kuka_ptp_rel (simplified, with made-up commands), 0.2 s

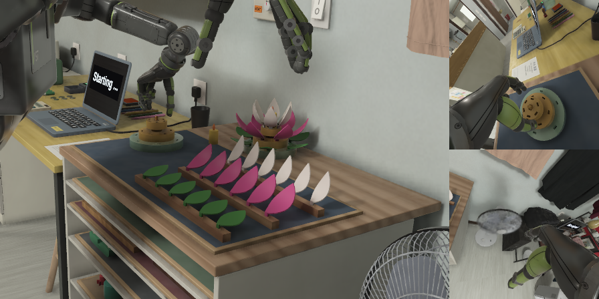R joints 79 79 -43 114 -98 93 -149, 421 -379 386, 0 -1 -100, 100 0 0, 96, tips 15 -12 123, 21 106 124, 4 106 125, -13 107 122, -28 104 102. L joints 64 83 -82 107 70 -109 160, 290 516 112, -1 0 -100, 72 -69 0, 70, tips 15 -4 124, 24 -90 125, 6 -89 125, -10 -40 66, -21 -39 60. Torso joints 455. Base. Camera 334 -1086 493, 9 95 -29, 100 -8 4

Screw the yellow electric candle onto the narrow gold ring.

L: PTP_REL {A1 0.80, A2 -2.39, A3 0.93, A4 -3.24, A5 -0.80, A6 -1.07, A7 -2.31}
L: GRIP(70.6)
